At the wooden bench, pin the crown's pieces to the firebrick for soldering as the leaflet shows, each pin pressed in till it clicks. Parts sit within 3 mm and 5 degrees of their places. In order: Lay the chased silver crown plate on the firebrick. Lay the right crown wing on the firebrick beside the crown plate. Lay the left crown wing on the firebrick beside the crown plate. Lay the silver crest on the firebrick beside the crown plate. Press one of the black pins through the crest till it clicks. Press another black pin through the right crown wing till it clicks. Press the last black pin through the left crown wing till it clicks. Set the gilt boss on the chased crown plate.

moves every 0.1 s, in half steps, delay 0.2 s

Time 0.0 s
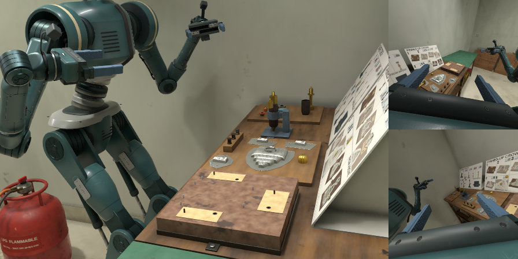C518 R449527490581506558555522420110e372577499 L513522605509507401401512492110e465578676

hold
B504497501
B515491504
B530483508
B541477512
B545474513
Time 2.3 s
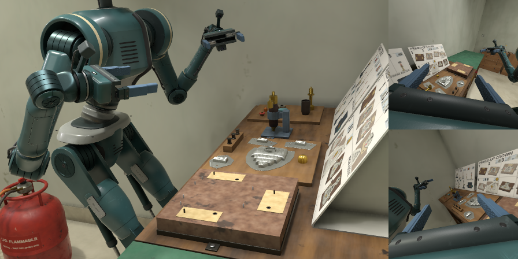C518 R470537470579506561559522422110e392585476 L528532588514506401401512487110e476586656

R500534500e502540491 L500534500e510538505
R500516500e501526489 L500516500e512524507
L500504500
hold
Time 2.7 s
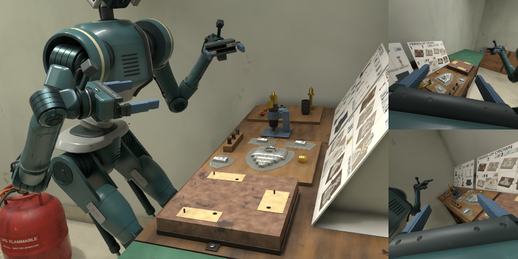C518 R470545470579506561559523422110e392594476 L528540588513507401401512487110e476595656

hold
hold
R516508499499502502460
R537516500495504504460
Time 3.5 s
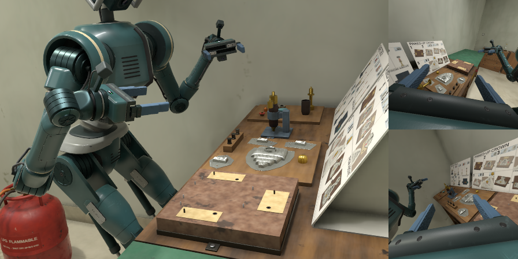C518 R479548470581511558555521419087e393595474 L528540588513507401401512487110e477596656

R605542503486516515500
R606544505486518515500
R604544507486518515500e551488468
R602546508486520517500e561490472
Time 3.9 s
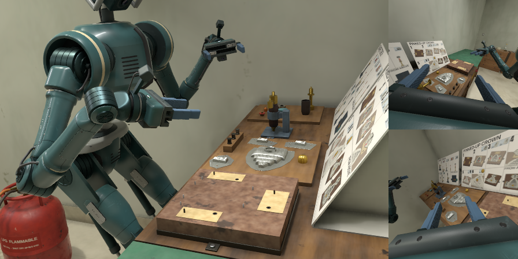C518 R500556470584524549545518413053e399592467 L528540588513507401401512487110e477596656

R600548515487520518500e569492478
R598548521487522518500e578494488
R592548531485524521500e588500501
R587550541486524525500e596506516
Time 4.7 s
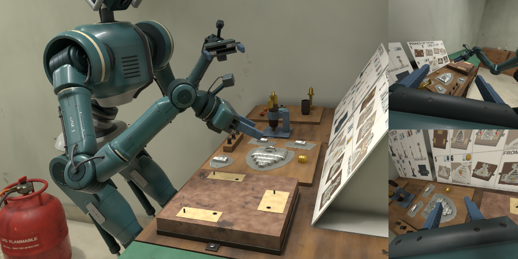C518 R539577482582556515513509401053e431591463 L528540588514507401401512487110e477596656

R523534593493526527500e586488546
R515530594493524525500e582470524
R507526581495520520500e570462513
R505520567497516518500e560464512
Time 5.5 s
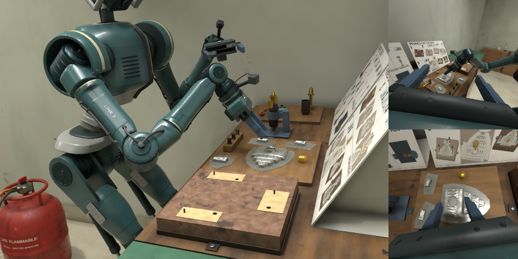C518 R547589512561578488481500402053e463583476 L528540588513506401401512487110e477596656

hold
hold
hold
R510514499e502490491
R522528496500498500500e503482482
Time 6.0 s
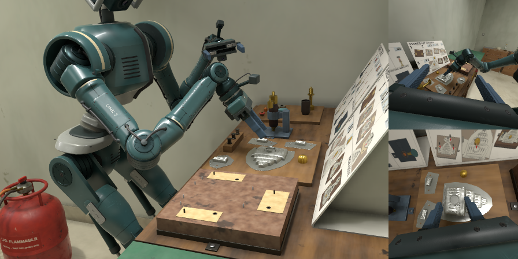C518 R547589514561579488480500402053e465582476 L528540588513506401401512487110e478596656

R527536494e505480480
R524540495501498502500e505482482
R516536497e503482482
R510530497e501484483
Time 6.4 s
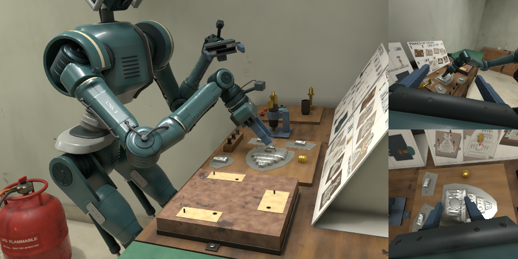C518 R552595513560579488481500402053e465580474 L528540588513507401401512487110e477596656

R504518499e499490490
R502512499
hold
hold
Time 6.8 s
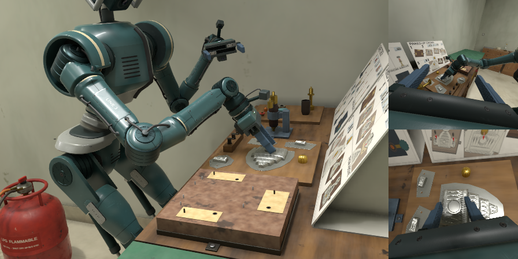C518 R554600512560579489481500402053e466577471 L528540588513507401401512487110e477596656

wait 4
R498498501
hold
R500500500
hold
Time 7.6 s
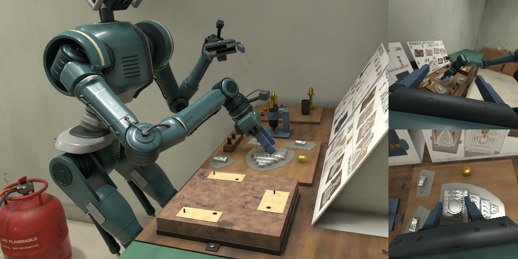C518 R553600513560579489482500402053e466577471 L528540588513507401401512487110e477596656

R500500500500500500460
R500500500500500500460
R500500500500500500460
R500500500500500500460
R500500500500500500467
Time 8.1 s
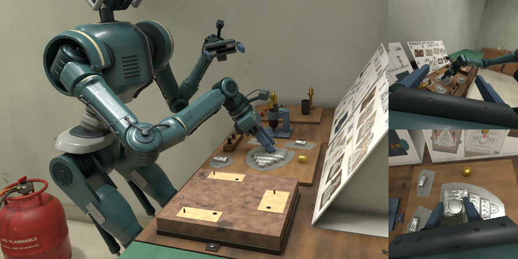C518 R553600513560579489482500402042e466577471 L528540588513507401401512487110e477596656

hold
R500498500
R500484500
R497466497500496500500
R492448486500488500500
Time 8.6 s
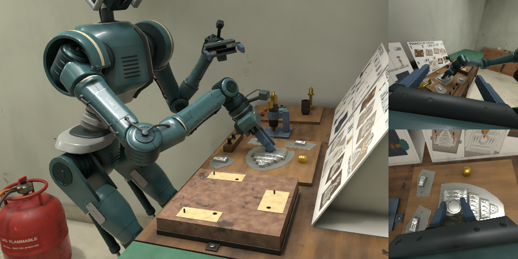C518 R553600513560579489482500402033e466577471 L528540588513507401401512487110e477596656

R482442468500482500500
R474452453500474500500
R467466445500466500500
R464480440500462500500
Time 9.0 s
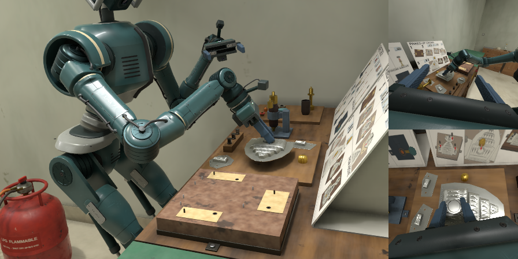C518 R551591509561579493489500401033e465573466 L528540588513506401401512487110e477596656

R464490440500462500500
R464494440500462500500
R462494440500462500500
R461496438500462500500
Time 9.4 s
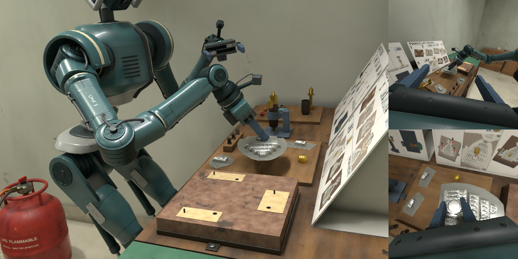C518 R544586498561579509515500401033e452568453 L528540588513506401401512487110e477596656

R461496438500462500500
R461496438500462500500
R461496438500462500500
R459496439500462500500
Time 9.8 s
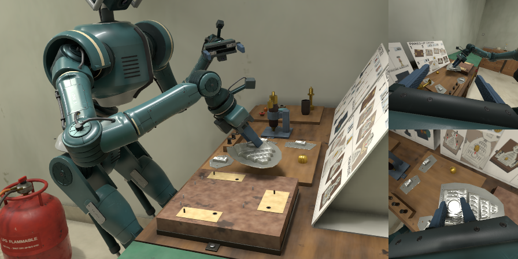C518 R536585485556579525541500409033e439563444 L528540588513506401401512487110e477596656

R459494439500462500500
R459496439500462500500
R461496438500462500500
R459496437500462500500
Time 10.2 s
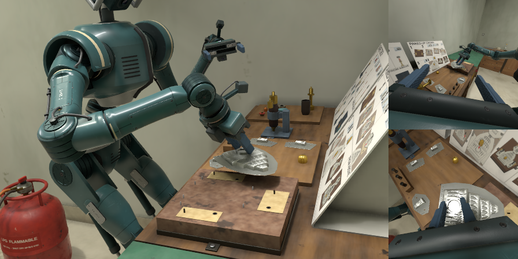C518 R527584472547579539564500423033e429559440 L528540588513506401401512487110e477596656

R459494437500460500500
R459494437498460501500
R459494439498462501500
R459498439500462500500
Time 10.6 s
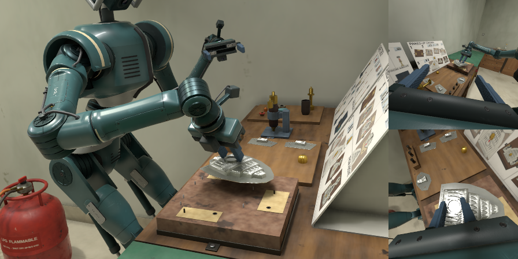C518 R519583459535579551583500444033e426556438 L528540588513506401401512487110e477596656

R459498437500462500500
R460500443500464500500
R465502450498468501500
R472508467498472501500
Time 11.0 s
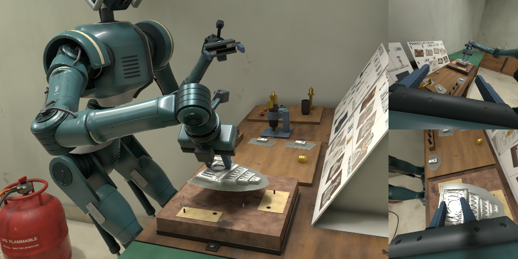C518 R510582446520579558595499468033e429554438 L528540588513507401401512487110e477596656

R480514483501480502500
R489516499500488500500e501494498
R498514507498496501500e493496498
R500508508e493498498
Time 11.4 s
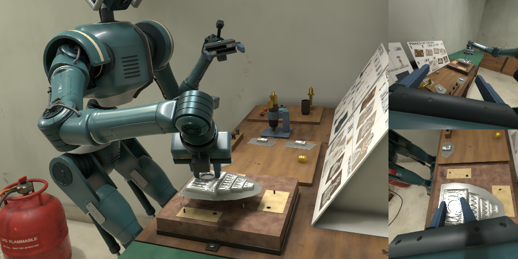C518 R504584438508579561599500488033e433552438 L528540588513507401401512487110e477596656

hold
hold
hold
hold
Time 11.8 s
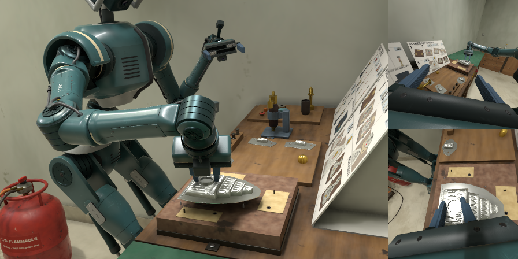C518 R503586440506580560599500490033e432552438 L528540588513507401401512487110e478596656

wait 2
R501504512502502499500
R503508524501504498500
R505510530
R505512530499502498500
R504512522500502500500
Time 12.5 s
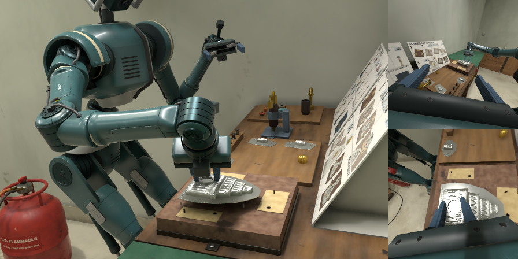C518 R504587442508579561599500488033e431553438 L528540588513507401401512487110e478596656

R501512512
R499514504
R501518502
R500516500
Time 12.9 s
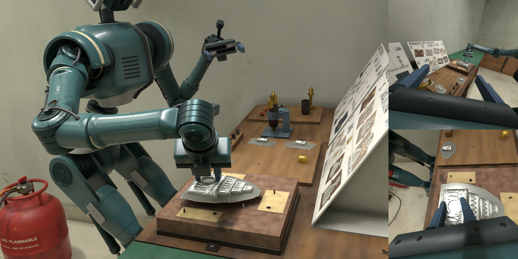C518 R505590447509579560599499487033e429554438 L528540588513507401401512487110e478596656

R500514500
hold
hold
hold
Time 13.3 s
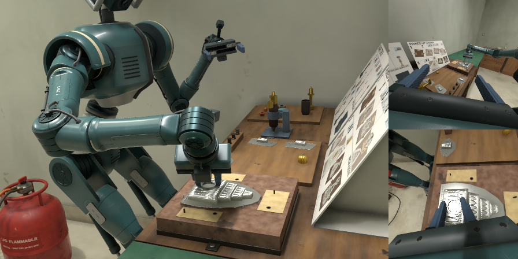C518 R505593447509579560599499487033e429555438 L528540588513507401401512487110e478596656

hold
hold
R500500500500500500512
hold
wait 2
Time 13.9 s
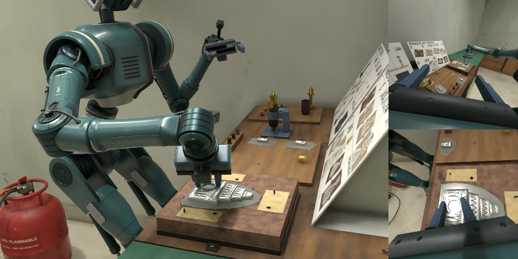C518 R505593447509579560599499487038e429555438 L528540588513507401401512487110e478596656

R500490500
R503474503500502500500
R515466516500504500500
R534470538500506500500
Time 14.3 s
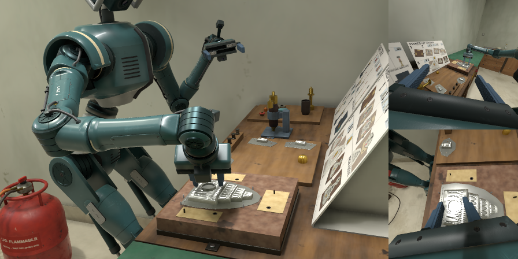C518 R505592447509579560599499487045e429555438 L528540588513507401401512487110e478596656

R555480559500508500500
R567492572498512501500
R573500581498514501500
R573504581498514501500
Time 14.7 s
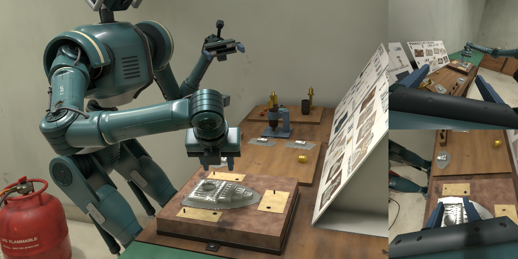C518 R513586456512579560598499482045e433555439 L528540588513507401401512487110e478596656

R573506581500512500500
R573506581500512500500
R574508583498514501500
R573508581498514499500
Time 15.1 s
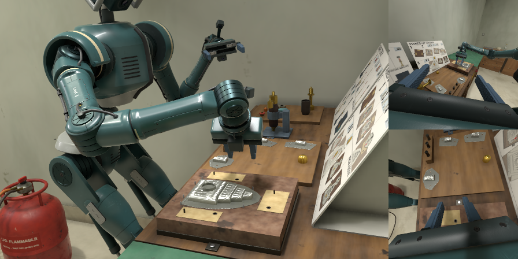C518 R529587473517580558596500473045e444558443 L528540588513507401401512487110e478596656

R573506581498512499500
R573506581498512501500
R573506581498514501500
R575508580500514500500
